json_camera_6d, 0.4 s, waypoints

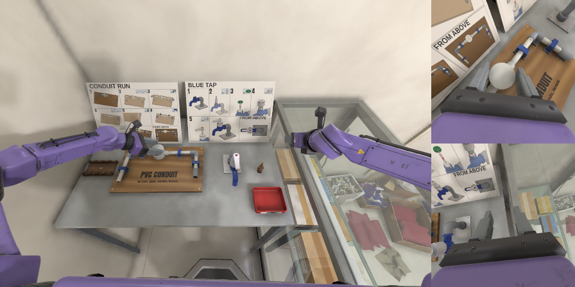R 301 -18 648, 0 -6 100, 100 -1 0, 46. L -272 17 789, 61 17 77, 51 67 -55, 56. Base. Camera 678, 0 -64 -77
{"right": {"position": [0.301, -0.018, 0.648], "rotation": [-0.007, -0.998, -0.061, 1.000, -0.007, 0.002], "gripper": 0.046}, "left": {"position": [-0.272, 0.017, 0.789], "rotation": [0.608, -0.726, -0.321, 0.507, 0.666, -0.547], "gripper": 0.056}, "base": [0.000, 0.000, 0.000]}

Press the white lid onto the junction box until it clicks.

{"right": {"position": [0.301, -0.017, 0.648], "rotation": [-0.007, -0.998, -0.061, 1.000, -0.007, 0.002], "gripper": 0.046}, "left": {"position": [-0.271, 0.012, 0.782], "rotation": [0.609, -0.726, -0.320, 0.506, 0.666, -0.548], "gripper": 0.046}, "base": [0.000, 0.000, 0.000]}
